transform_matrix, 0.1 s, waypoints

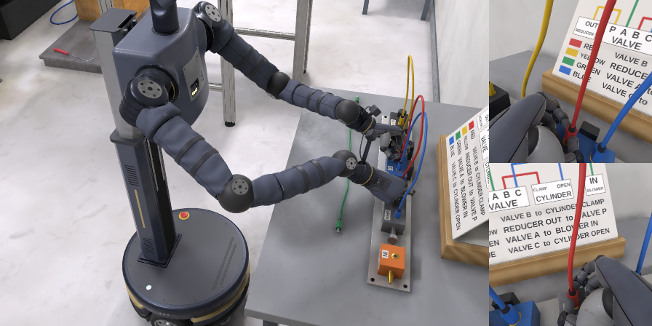R 749 -68 62, 35 60 -72, 88 -47 5, 2, tips 20 36 105, 18 60 108, 6 46 62, -10 44 56, -22 42 50. L 748 59 63, 53 -49 -70, -70 -72 -3, 3, tips 20 -34 106, 18 -59 108, 7 -45 63, -10 -42 56, -22 -42 51. Base. Camera 596 -1118 1057, -21 71 -68, 96 27 -1
right matrix: 0.307 0.883 0.354 0.749 0.652 -0.467 0.598 -0.068 0.694 0.047 -0.719 0.062; gripper: 0.002; thumb: 0.020 0.036 0.105; index: 0.018 0.060 0.108; middle: 0.006 0.046 0.062; ring: -0.010 0.044 0.056; little: -0.022 0.042 0.050
left matrix: 0.486 -0.696 0.528 0.748 -0.499 -0.717 -0.487 0.059 0.718 -0.026 -0.696 0.063; gripper: 0.003; thumb: 0.020 -0.034 0.106; index: 0.018 -0.059 0.108; middle: 0.007 -0.045 0.063; ring: -0.010 -0.042 0.056; little: -0.022 -0.042 0.051
base: 0.000 0.000 0.000

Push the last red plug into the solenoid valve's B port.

right matrix: 0.309 0.882 0.356 0.749 0.645 -0.470 0.602 -0.069 0.698 0.043 -0.714 0.062; gripper: 0.000; thumb: 0.020 0.050 0.096; index: 0.022 0.043 0.097; middle: 0.007 0.045 0.063; ring: -0.010 0.044 0.055; little: -0.022 0.043 0.050
left matrix: 0.501 -0.694 0.516 0.746 -0.495 -0.720 -0.487 0.059 0.710 -0.011 -0.704 0.051; gripper: 0.000; thumb: 0.020 -0.051 0.096; index: 0.022 -0.040 0.097; middle: 0.007 -0.044 0.063; ring: -0.011 -0.043 0.056
